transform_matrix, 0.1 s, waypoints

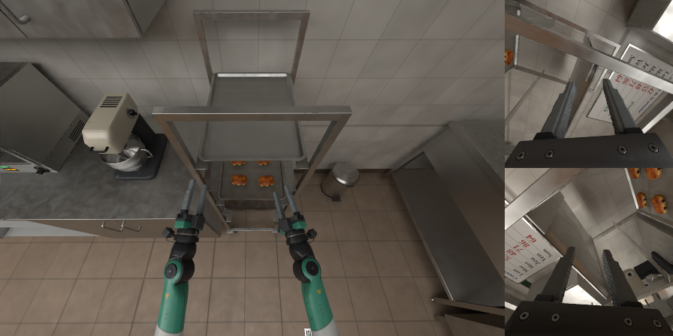R 498 -104 1243, 98 21 -3, -15 60 -79, 44. L 500 179 1295, 99 -8 9, -4 47 88, 44. Base. Head 0 60. Camera 267 0 1818, 50 0 -87, 0 -100 0
right matrix: 0.149 -0.147 0.978 0.498 -0.775 0.597 0.208 -0.104 -0.614 -0.789 -0.025 1.243; gripper: 0.044
left matrix: 0.118 -0.044 0.992 0.500 0.878 0.471 -0.084 0.179 -0.463 0.881 0.094 1.295; gripper: 0.044
base: 0.000 0.000 0.000
head: 0.001 1.048

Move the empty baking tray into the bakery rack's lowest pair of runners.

right matrix: 0.292 -0.081 0.953 0.511 -0.868 0.396 0.299 -0.098 -0.401 -0.915 0.045 1.285
left matrix: 0.247 -0.030 0.969 0.515 0.924 0.307 -0.227 0.145 -0.290 0.951 0.103 1.314
head: 0.007 1.047
